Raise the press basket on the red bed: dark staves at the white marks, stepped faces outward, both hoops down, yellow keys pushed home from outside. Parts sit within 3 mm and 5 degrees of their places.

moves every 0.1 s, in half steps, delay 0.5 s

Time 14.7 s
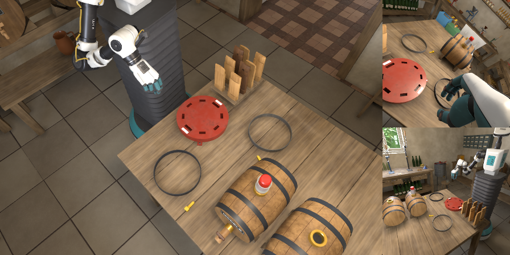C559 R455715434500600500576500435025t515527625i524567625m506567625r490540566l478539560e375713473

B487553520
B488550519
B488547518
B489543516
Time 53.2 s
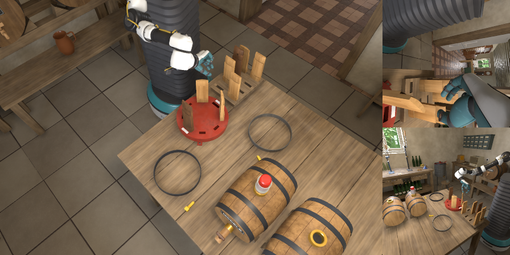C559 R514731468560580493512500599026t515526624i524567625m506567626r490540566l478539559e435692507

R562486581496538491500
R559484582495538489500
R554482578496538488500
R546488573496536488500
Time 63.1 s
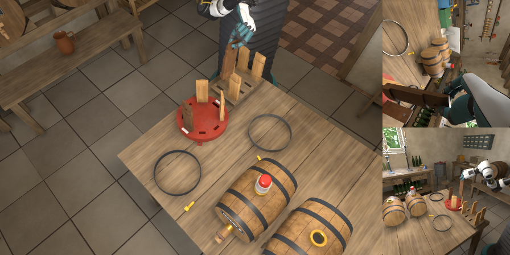C559 R534684456438565457559503419008t515535624i524558625m507557626r490543556l478542551e517703540

B539526471
B542528468
B545530466
B548532464
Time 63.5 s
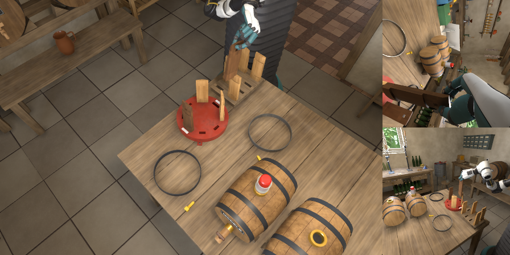C559 R537684453435565460555503416008t515535624i524558625m507557625r490543556l478542551e524704538

B550533462
B552534461
B553534461
B555536459
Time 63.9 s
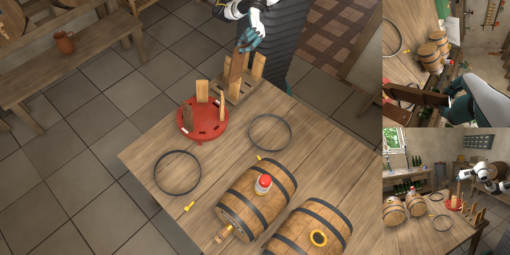C559 R541684448432565466547503412008t515535624i524558625m507557625r490543556l478542551e535703535

B555536459
B555536459
B554535459
B554535459
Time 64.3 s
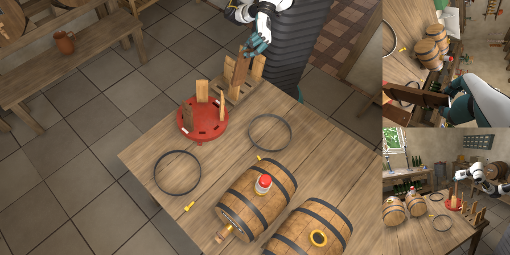C559 R545684442429565473538503407008t515535624i524558625m507557625r490543556l478542551e548703528

B553535460
B552534461
B550533463
B548531465
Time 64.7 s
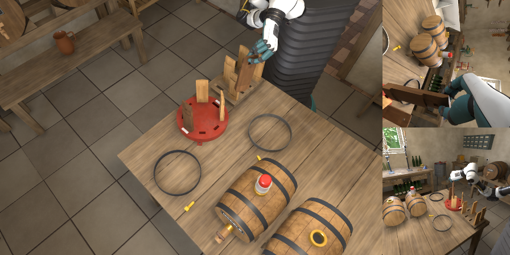C559 R548684435427565481528503404008t515535624i524558625m507557625r490543556l478542551e562703520

B545530466
B542528468
B537525471
R504496504498500501500 B534522475
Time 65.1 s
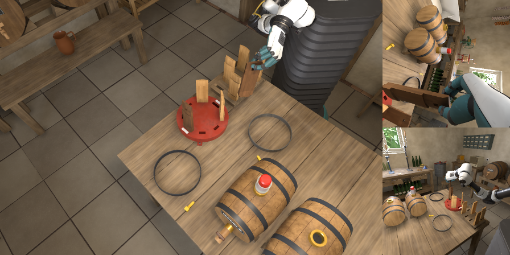C559 R550684427425565490516503401008t515535624i524558625m507557625r490543556l478542551e574703510

R503496505 B530520477
B526518480
R503494501 B522515483
B518513487
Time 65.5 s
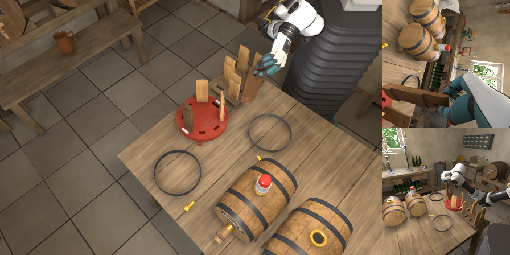C559 R552684420424565498506504400008t515535624i524558625m507557625r490543556l478542551e584703501

B514510490
B508506493
B504502496
hold
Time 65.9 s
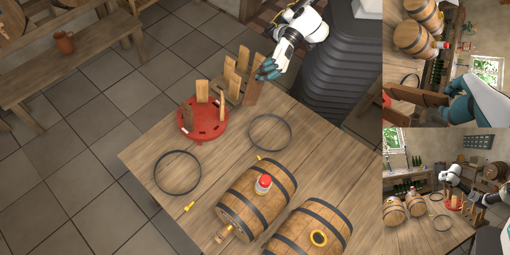C559 R553684415424565503498503400008t515535624i524558625m507557625r490543556l478542551e589703495

hold
hold
hold
hold
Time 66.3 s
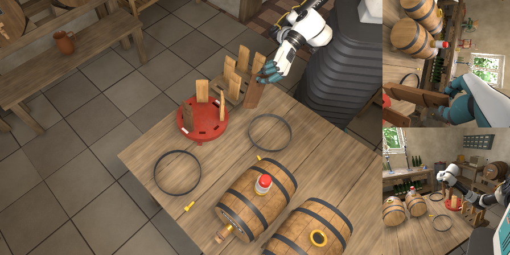C559 R553684412424565506495503400008t515535624i524558625m507557625r490543556l478542551e592703491

hold
hold
hold
R499508512499510498500
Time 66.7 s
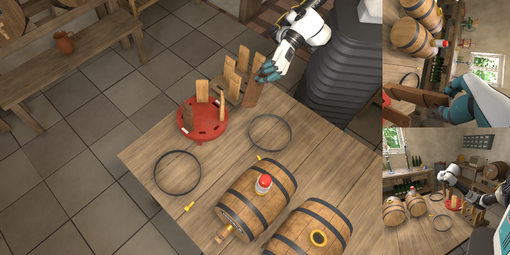C559 R552684413424565506495503400008t515535624i524558625m507557625r490543556l478542551e592703491

R494520523498520496500
R487536538499530494500
R480544550499536494500
R477552561499540494500
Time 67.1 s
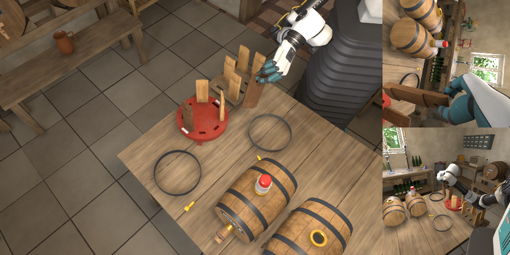C559 R553684412424565506495503400008t515535624i524558625m507557625r490543556l478542551e593703490

R475552566497540495500
R471558572499540498500
R467564577502538499500
R461572578505536502500
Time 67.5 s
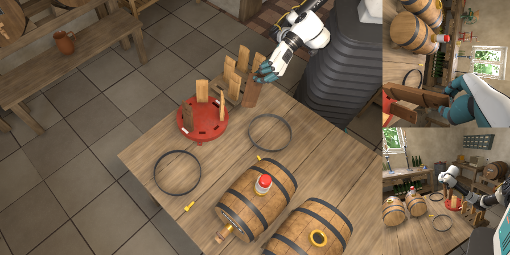C559 R551688417427567514484502401008t515535624i524558625m507557625r490543556l478542551e593704493

R454572574508532503500
R445570570508530503500
R436564563504526503500
R421550548496524502500
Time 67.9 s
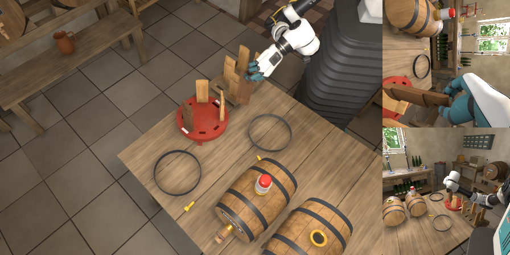C559 R547698428435570529461502408008t515535624i524558625m507557625r490543556l478542551e589702505

R413536532489522501500
R428534513489516501500
R454540503491508500500
R483542497
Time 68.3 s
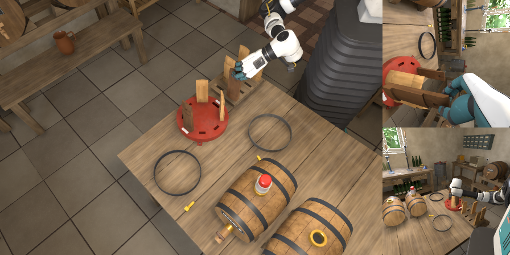C559 R537714446444567548439505421008t515535624i524558625m507557625r490543556l478542551e584695519

R498534496
R504520498498500501500
hold
hold
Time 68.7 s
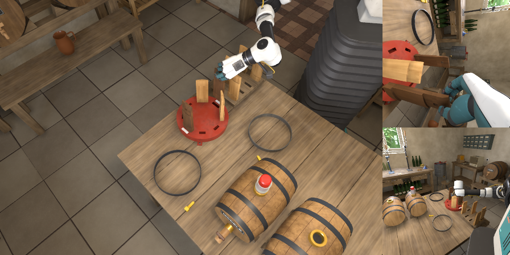C559 R521723453451569553428501431008t515535624i524558625m507557625r490543556l478542551e579687523

hold
R504498500500498500500
R505498502
R506500504500498500500
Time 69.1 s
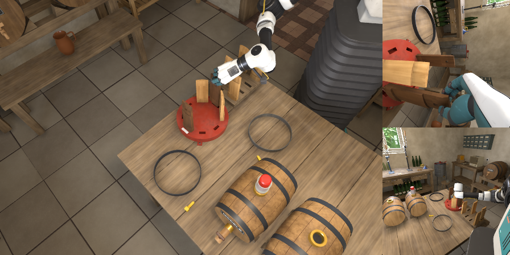C559 R519731453452571552427500432008t515534624i524558625m507557625r490543556l478542551e583694522

R505500502500498500500
R505500502
R504500503500498500500
R504502503
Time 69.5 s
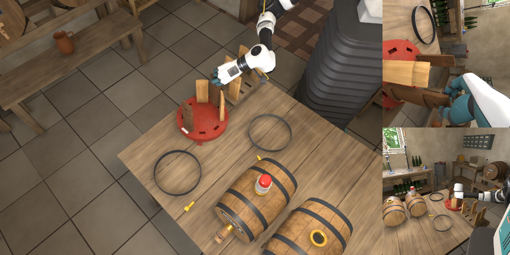C559 R519731453452571551427500431008t515534624i524558625m507557625r490543556l478542551e583693522

R503506501
R503510501
R504512498
R504508498
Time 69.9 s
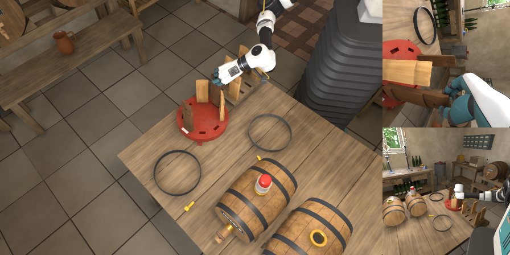C559 R519732454451571551428500430008t515534624i524558625m507557625r490543556l478542551e583692523

hold
hold
R501502497502498499500
R498508496
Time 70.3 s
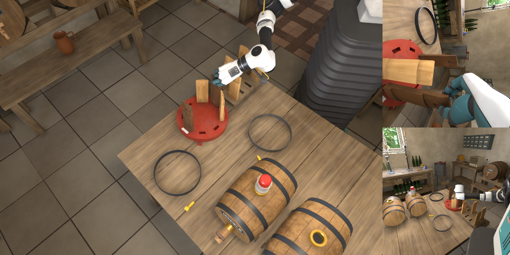C559 R520734454451571550428500430008t515534624i524558625m507557625r490543556l478542551e583693524

R498510496502498499500
R500508496502498499500
hold
hold
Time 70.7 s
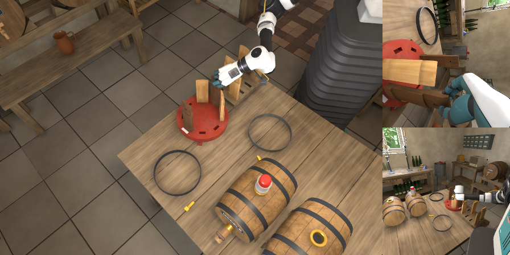C559 R520735454451571550429500430008t515534624i524558625m507557625r490543556l478542551e584695524

hold
R502498499t501513496i499495498m499493497
Rt500504499i500498500m500497499
Rt500499500i500501500m500501500
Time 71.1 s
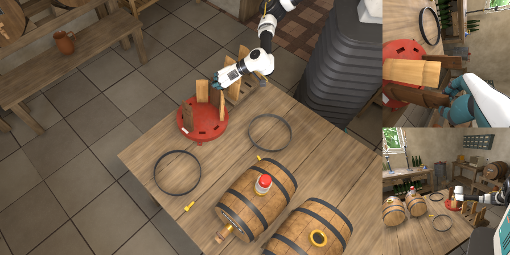C559 R519738453451571551430502429008t515534624i524558625m507557625r490543556l478542551e586697522

R503498501t500497500i500503500m500503500
Rt500496500i500505500m500505500
Rt500493500i500508500m500509500r500498504l500498504
R502496499t500495500m500507500r500499503l500499503
Rr500498506l501498505
Rr500499504l501500503
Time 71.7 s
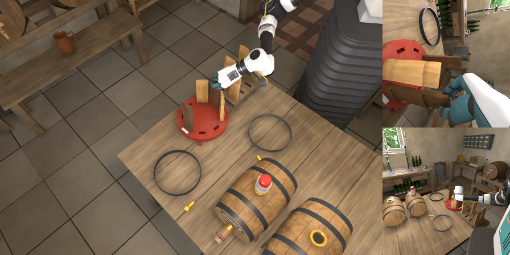C559 R519738453450571551430502429010t515533625i524558626m507558625r490543556l478542551e586697522

Rl500500503
Rr500500502l500500502
Rt500501500r500500502
R502494499r500500502l500500501
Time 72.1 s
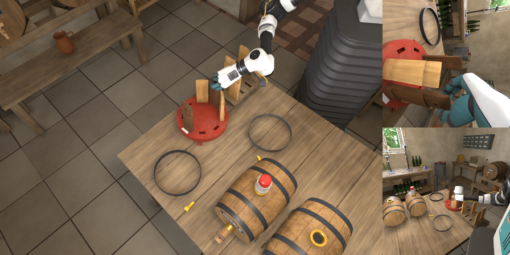C559 R519738453450571551430502429025t515527625i524566625m507566625r490541559l478540554e586697522

R502484499r500500502l500500501
R502474499r500500502
R502462499
R504452500
R517444503503500501500l501499501
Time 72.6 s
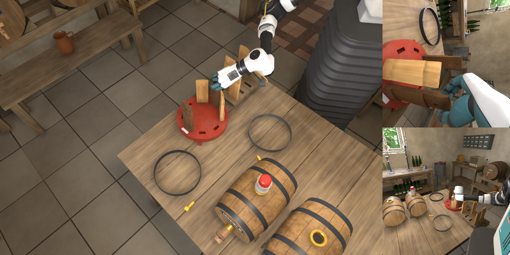C559 R519738453450571551430502429026t515526625i524567625m507567625r490540564l478540558e586697522

R534446510504502504500
R564472526506504508500
R591502544507506510500
R602526557509504509500
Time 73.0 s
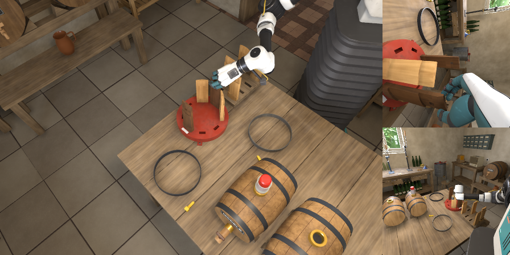C559 R519734453450571551430502429025t515527625i524567625m507567625r490540566l478540559e584694523

R597536559509504509500
R567548545
R537556524504502504500
R514554506
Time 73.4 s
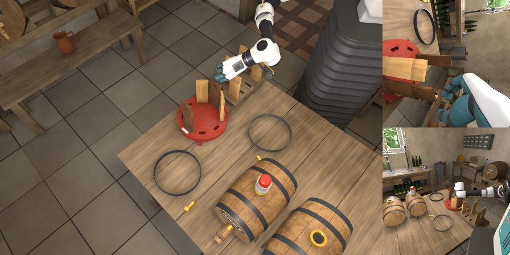C559 R525725456449568552429501429025t515527625i524567625m507567625r490540566l479539560e578684527

R505544497
R500524496500500500500
R501508497
hold
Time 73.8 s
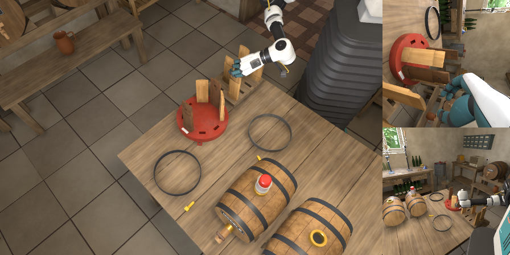C559 R542732467446563557428500431025t515527625i524567625m507567625r490540566l479539560e590695535

hold
hold
hold
hold
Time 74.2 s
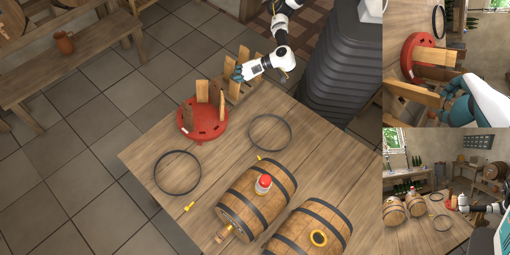C559 R544741467446561558427500431025t515527625i524567625m507567625r490540566l479539560e599705535

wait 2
R502510495t500506500i499495500m500495500
R502524495
R502528495t500506500i500495500m500495500
R501520497t500505500i500495500m500495500
R501510497t500505500i500495500m500495500
Rt500505500i500494500m500495500
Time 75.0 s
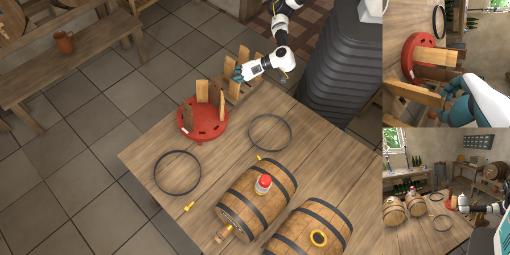C559 R544741468446562557427500431025t515527625i524567625m507567625r490540566l479539560e599705535

R502500499t501504498i500498499m500498499
Rt502511496i499496498m499496498r500500498l500501498
Rt502518493i498494497m499493496r500500497l501500497
R502496499t502519493i498492497m499492496r500500497l501500497
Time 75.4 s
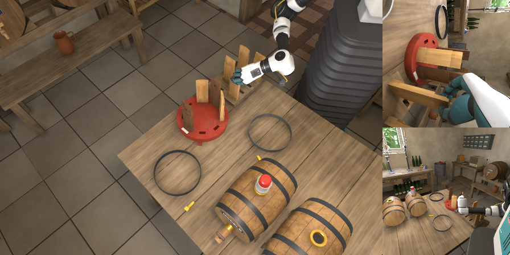C559 R544745467446561558427500432014t515533625i524562626m507562625r490540566l479539560e603708534

R502490499r500500497l501500497
R501480497t502517494r500500497
R501470497r500500497l500500498
R503460496r500500497l500500498
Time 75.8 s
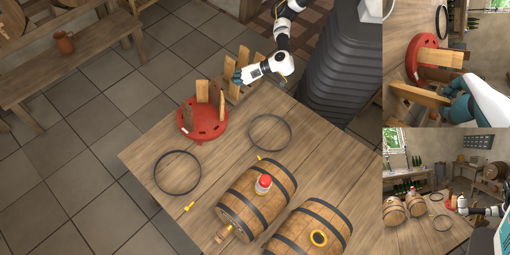C559 R544746467446561557427500431009t515535625i524559625m506559626r490540566l479539559e603708534

R504452498
R502444495r500501497l500501498
R502432481500498500500
R502422463502494499500
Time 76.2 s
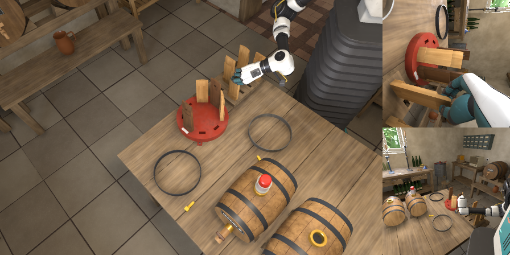C559 R543745467446562557427500431008t515536624i523559625m506559625r490540562l479539555e602708534

R502412441502490499500r499501499l500501499
R500410424502484499500
R498408416500480500500
R496410415499478498500r500501499l500501499
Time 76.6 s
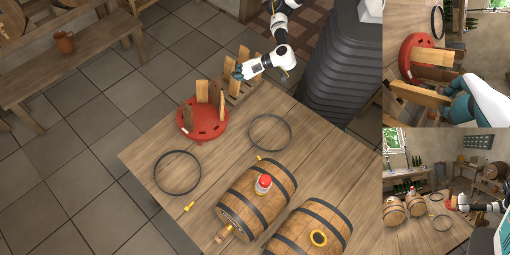C559 R543737467446562557427500431008t515536624i523559625m506559625r491540559l479540553e596702535

R492412417497474499500
R487416415497470499500
R476430411496468502500
R462452410496468502500
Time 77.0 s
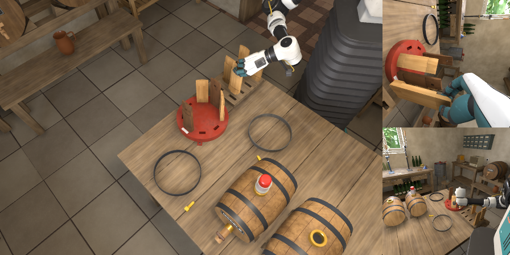C559 R543723459444562555431501428008t515536624i523559625m506559625r490541557l479541552e590700527

R444488414496468502500
R430522423498470501500
R425554439501472502500
R424570451503472501500
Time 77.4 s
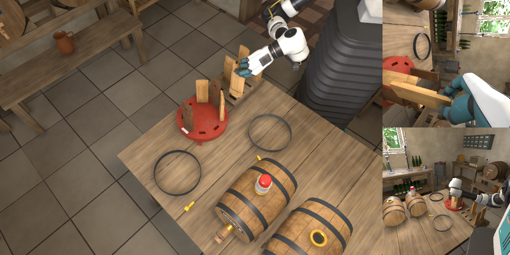C559 R541704440435563543446501416008t515536624i523559625m506559625r490542556l478542551e587700514

R425580466503472501500
R425586475502470499500
R425590488501470502500
R428588498497474504500
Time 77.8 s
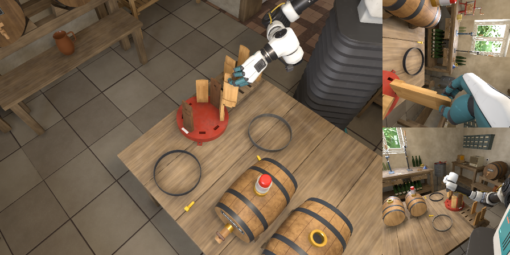C559 R532700425428563529462500408008t515536624i523559625m506559625r490542556l478542551e587700504

R444584508496482502500
R466572508496488502500
R486558507
R498544505
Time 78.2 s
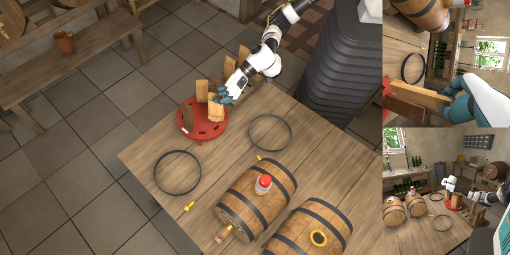C559 R517714415424562517480502402008t515536624i523559625m506559625r490542556l478542551e587700501

R504522503
hold
hold
hold
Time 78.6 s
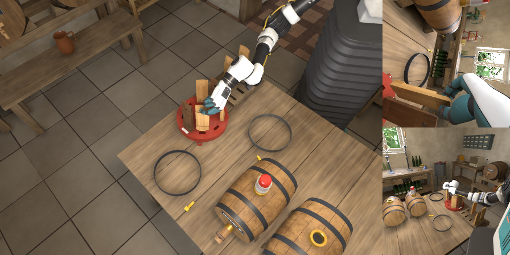C559 R503732413422562504495500400008t515536624i523559625m506559625r490542556l478542551e588700500

hold
hold
R503494505
Rt501516494i499491497r500501500
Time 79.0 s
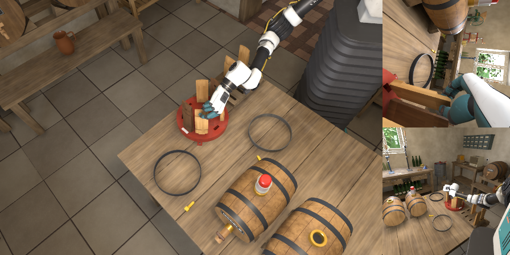C559 R502738414421561503496500400008t515536624i523559625m506559625r490542556l478542551e589702499

hold
hold
R504498503500498500500
R506498504
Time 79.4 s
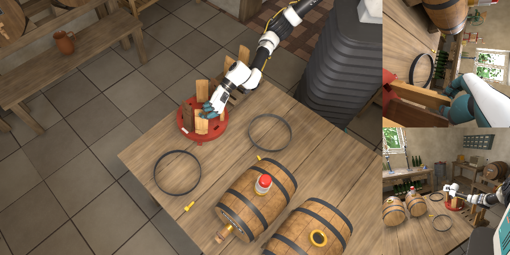C559 R502738414421561503496500400008t515536624i523559625m506559625r490542556l478542551e589702499

R507498505500498500500
R507498505500498500500
R504500504500496500500
R504500504
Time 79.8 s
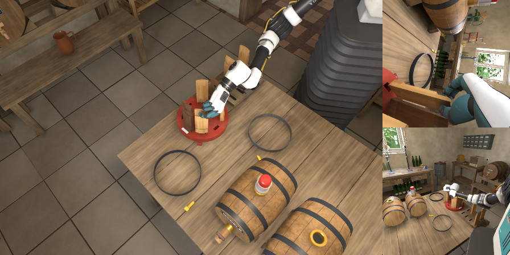C559 R502738414421561503496500400008t515536624i524559625m506559625r490543556l478542551e589702499

R504502504
R504506503
R503510501
R504512500
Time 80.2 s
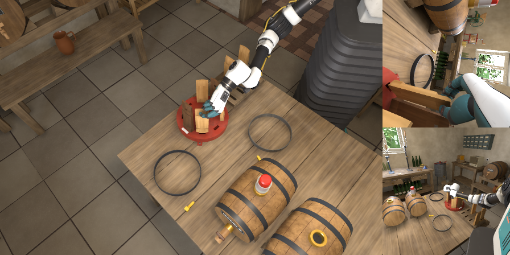C559 R503739415421562502497500400008t514536624i524559625m506559625r490543556l478542551e589702501

R504506500
R503500501
hold
hold
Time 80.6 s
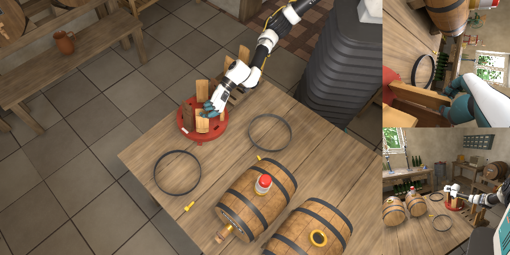C559 R503740416421562501499500400008t514536624i524559625m506559625r490543556l478542551e589702502

hold
R503500501
R501506502498500501500
R500508504497500499500
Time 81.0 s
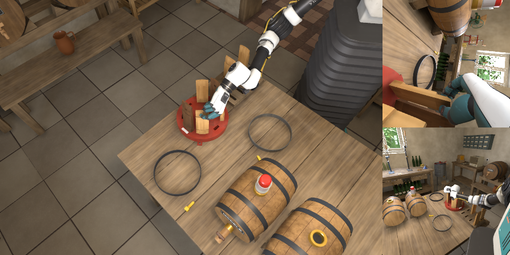C559 R503742415421562501499500400008t514536624i524559625m506559625r490543556l478542551e590703501

R502506504
R501502502
hold
hold
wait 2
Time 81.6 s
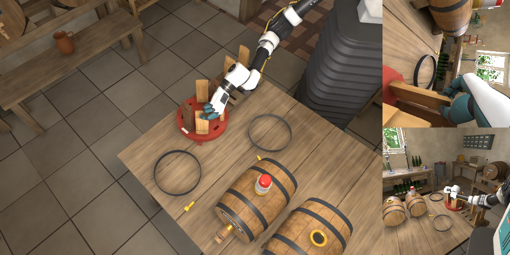C559 R503744416421562500499499400008t514536624i524559625m506559625r490543556l478542551e590703500

hold
hold
R504496500
hold
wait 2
